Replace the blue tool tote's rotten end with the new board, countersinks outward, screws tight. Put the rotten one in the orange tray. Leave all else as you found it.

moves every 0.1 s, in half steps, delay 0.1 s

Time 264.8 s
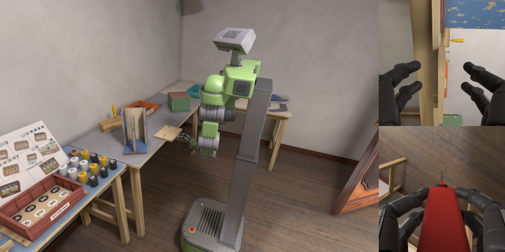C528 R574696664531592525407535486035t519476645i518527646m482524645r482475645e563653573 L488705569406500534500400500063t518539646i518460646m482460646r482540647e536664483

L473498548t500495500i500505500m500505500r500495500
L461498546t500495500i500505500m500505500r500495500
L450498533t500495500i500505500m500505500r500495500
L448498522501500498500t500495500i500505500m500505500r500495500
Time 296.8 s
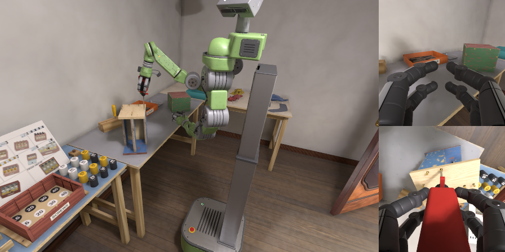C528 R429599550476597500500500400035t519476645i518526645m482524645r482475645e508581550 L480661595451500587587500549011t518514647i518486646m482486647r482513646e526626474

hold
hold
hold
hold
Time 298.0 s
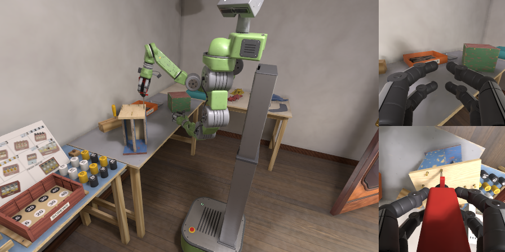C528 R429600550475597500500500400035t519476645i518526645m482524645r482475645e508582550 L480661595450500587587500550011t518514647i518486646m482486647r482513646e526626474

R497542501
R497542501
R498542499
R498542499
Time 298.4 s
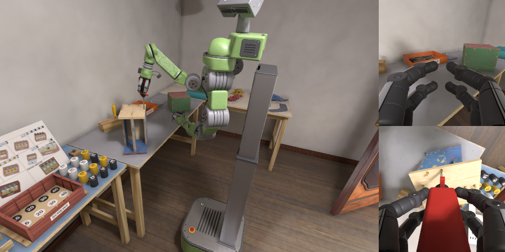C528 R429601550475597500501500400035t519476645i518526645m482524645r482475645e508583550 L480661595450500587587500550011t518514647i518486646m482486647r482513646e526626474

hold
R497542501
R497542501
R500542500
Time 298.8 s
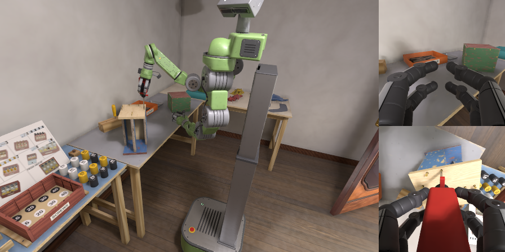C528 R429601550475597500501500400035t519476645i518526645m482524645r482476645e508583550 L480661595450500587587500550011t518514647i518486646m482486647r482513646e526626474

R500542500
R498542499
R497544501
hold
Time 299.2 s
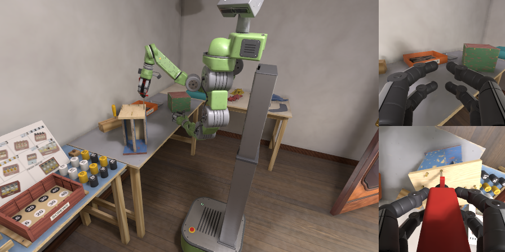C528 R429602550475597500501500400035t519476645i518526645m482524645r482475645e508583549 L480661595450500587587500550011t518514647i518486646m482486647r482513646e526626474

hold
hold
R498542499
hold
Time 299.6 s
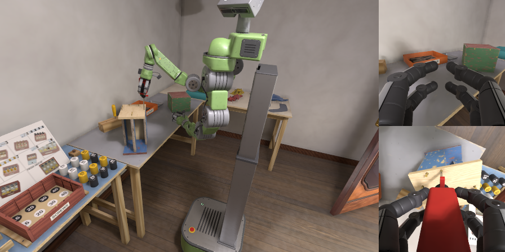C528 R429602550475597500501500400035t519476645i518526645m482524645r482476645e508584550 L480661595450500587587500550011t518514647i518486646m482486647r482513646e526626474

R498542499
hold
hold
hold
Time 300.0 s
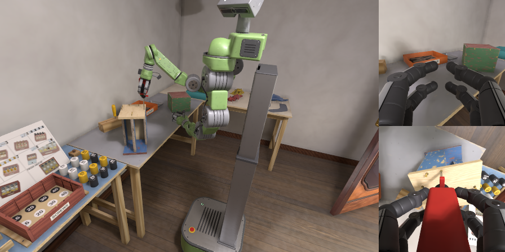C528 R429602550475597500502500400035t519476645i518526645m482525645r482476645e508584549 L480661595450500587587500550011t518514647i518486646m482486647r482513646e526626474

R499542502
hold
hold
hold
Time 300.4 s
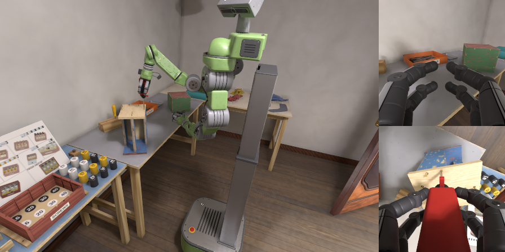C528 R429602550475597500502500400035t519476645i518526645m482525645r482476645e508584550 L480661595450500587587500550011t518514647i518486646m482486647r482513646e526626474

R497520501
R497498501e501478498 Le500502500
R497478501499506496500e503462499 Le500504500
R501462503e502454501 Le500504500
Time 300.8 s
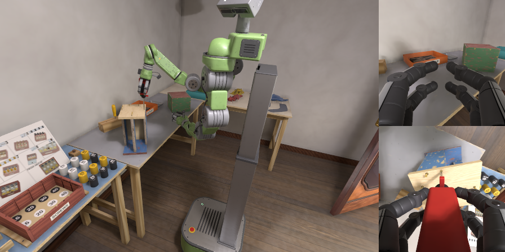C528 R428602550476597499502500400035t519476645i518526645m482524645r482476645e508582550 L480662595450500587587500550011t518514647i518486646m482486647r482513646e527626474

R504452514500506500500e500452506 Le500504500
R501460528502508501500
R495474539501510503500
R492492540501512503500
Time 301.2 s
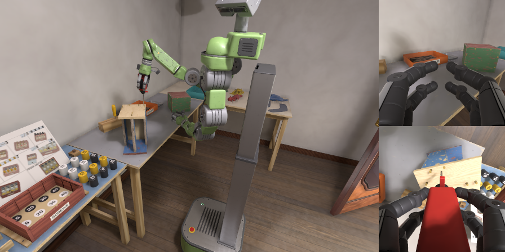C528 R428596553478597500498500400035t519476645i518526645m482524645r482476645e508573551 L479662595450500587587500550011t518514647i518486646m482486647r482513646e527627473

R494508530
R496514518502504501500
R500512506
R503502499500502500500
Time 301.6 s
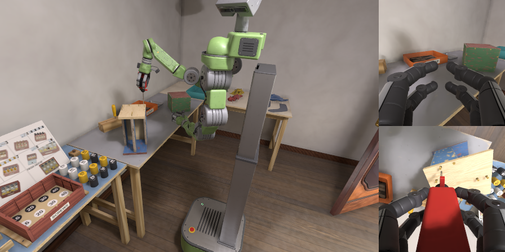C528 R426596561477597502492500400035t519476645i518526645m482524645r482476645e507574553 L479662595450500587587500550011t518514647i518486646m482486647r482513646e527627473

hold
hold
L503500499
hold
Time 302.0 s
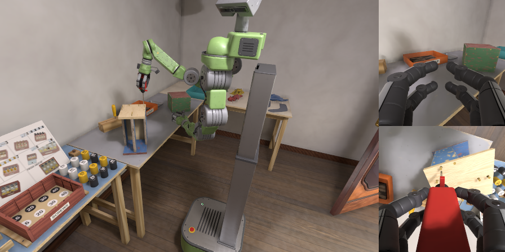C528 R426596561477597502491500400035t519476645i518526645m482524645r482476645e507574553 L480662595450500587587500550011t518514647i518486646m482486647r482513646e527627473

hold
R506498500
R511500500
R511506500
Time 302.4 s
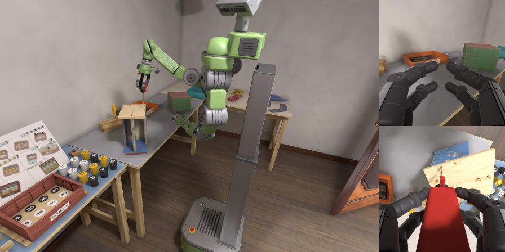C528 R426597561477597502491500400035t519476645i518526645m482524645r482476645e507574553 L479662595450500587587500550011t518514647i518486646m482486647r482513646e527627473

R507512498
R503518499
R503526499
R503536499
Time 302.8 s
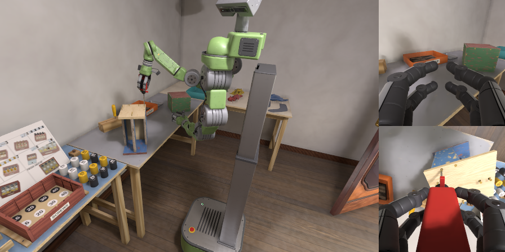C528 R427599561476597503491500400035t519476645i518526645m482524645r482476645e508577553 L480662595450500587587500550011t518514647i518486646m482486647r482513646e527627473

R503546499
R500548500
hold
hold
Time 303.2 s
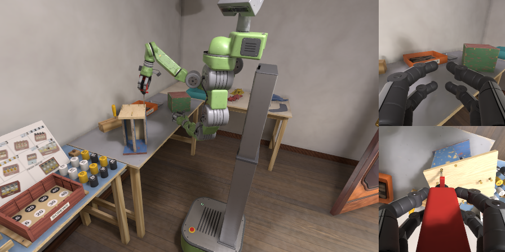C528 R427599561474597503491501400035t519476645i518526645m482524645r482476645e508579553 L480661594450500587587500550011t518514647i518486646m482486647r482513646e527627474

R495544502
hold
R497544501
R497544501499500496500
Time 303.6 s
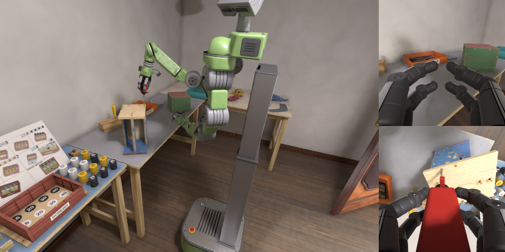C528 R427600561475597503491501400035t519476645i518526645m482524645r482476645e508579553 L480662595450500587587500550011t518514647i518486646m482486647r482513646e527627474

hold
R497544501
hold
R497544501
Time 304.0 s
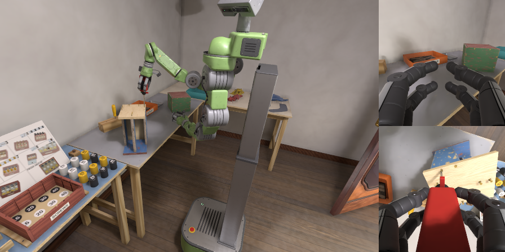C528 R427600560474597503492501400035t519476645i518526645m482524645r482476645e508579553 L480661595450500587587500550011t518514647i518486646m482486647r482513646e527627474

hold
R497544503
R497544503
hold
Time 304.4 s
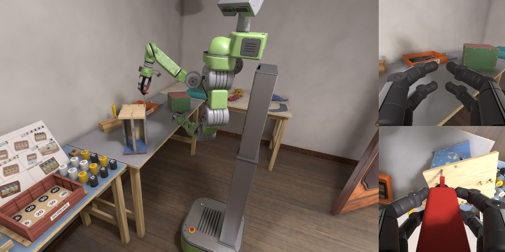C528 R427601560474597503492501400035t519476645i518526645m482524645r482476645e508580553 L480661595450500587587500550011t518514647i518486646m482486647r482513646e527627474

R497544501
R497544501
R497544501
hold
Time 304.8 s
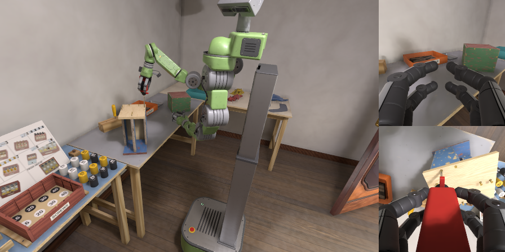C528 R427601560474597503492501400035t519476645i518526645m482524645r482476645e508580553 L480661595450500587587500550011t518514647i518486646m482486647r482513646e527627474

R497544503
R497544503
R497544501
R497544501
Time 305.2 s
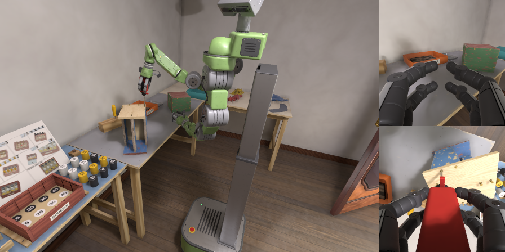C528 R427601560474597503492501400035t519476645i518526645m482524645r482476645e508580553 L480661595450500587587500550011t518514647i518486646m482486647r482513646e527627474

hold
R497544503
hold
hold
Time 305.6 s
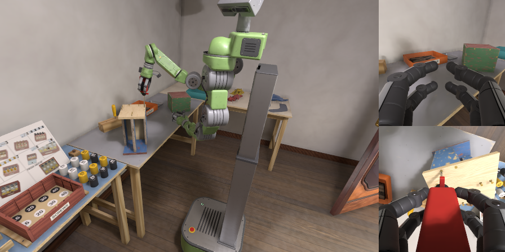C528 R427602560474597503492501400035t519476645i518526645m482524645r482476645e508581553 L480661595450500587587500550011t518514647i518486646m482486647r482513646e527627474

hold
R497542501
hold
R497542501
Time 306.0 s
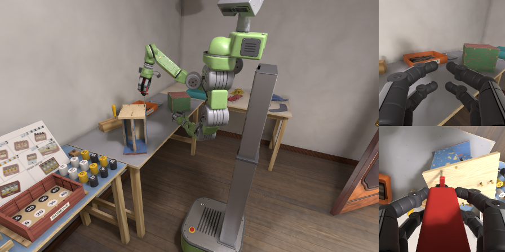C528 R427602560475597503492501400035t519476645i518526645m482524645r482476645e508581553 L480661595450500587587500550011t518514647i518486646m482486647r482513646e527627474

hold
hold
R499542502
hold
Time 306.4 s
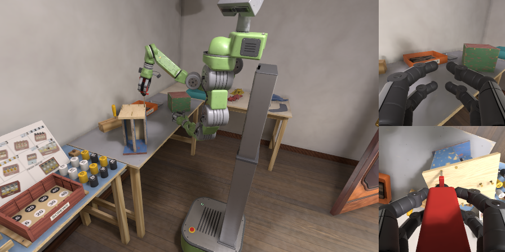C528 R427602560474597503494501400035t519475645i518526645m482525645r482477645e508581553 L480661595450500587587500550011t518514647i518486646m482486647r482513646e527627474

hold
hold
R497520503
R497500501
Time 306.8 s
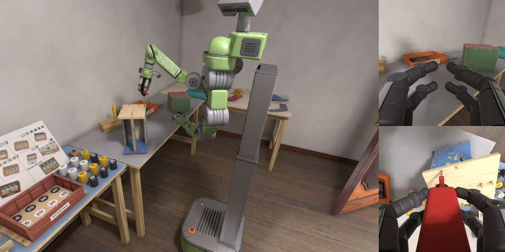C528 R427602560474597503494501400035t519475645i518526645m482525645r482477645e509581553 L480661595450500587587500550011t518514647i518486646m482486647r482513646e527627474

R497480501
R497464501
R485452507500504500500
R470458513500504500500
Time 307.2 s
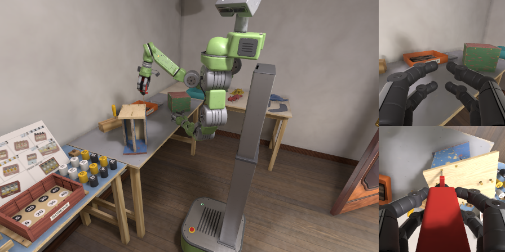C528 R426599561477597502492500400035t519476645i518526645m482524645r482476645e507577554 L479662595450500587587500550011t518514647i518486646m482486647r482513646e527627474

R457474519500504500500
R453490519500504500500
R463506515
R480516510
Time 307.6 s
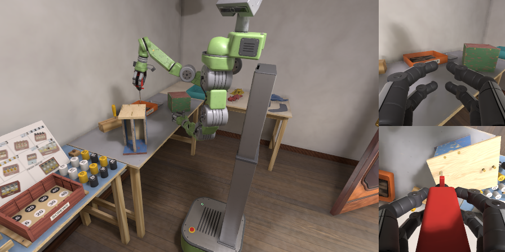C528 R418594565478598503489500401035t519476645i518526645m482524645r482476645e499570556 L480662595450500587587500550011t518514647i518486646m482486647r482513646e527627473

R495512502
hold
hold
hold
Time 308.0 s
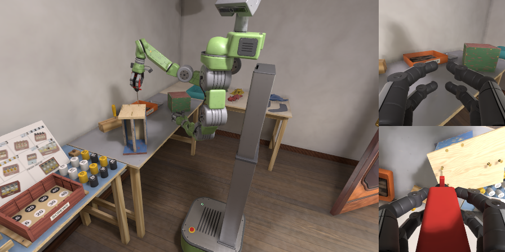C528 R414597566478597503489500401035t519476645i518526645m482524645r482476645e497571556 L479662595450500587587500550011t518514647i518486646m482486647r482513646e527627473

hold
R500498500
hold
R505498498
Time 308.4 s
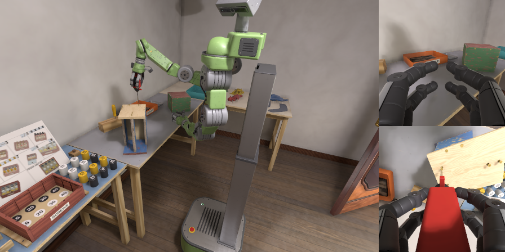C528 R414597566477597503489500401035t519476645i518526645m482524645r482476645e497571556 L480662595450500587587500550011t518514647i518486646m482486647r482513646e527627473

R510502495
R508508494
R505514498
R503520499
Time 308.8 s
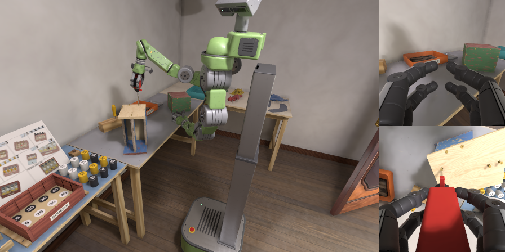C528 R415598566477597503489500401035t519476645i518526645m482524645r482476645e498572556 L480662595450500587587500550011t518514647i518486646m482486647r482513646e527627473

R503528499
R503538499
R503546499
R500548500
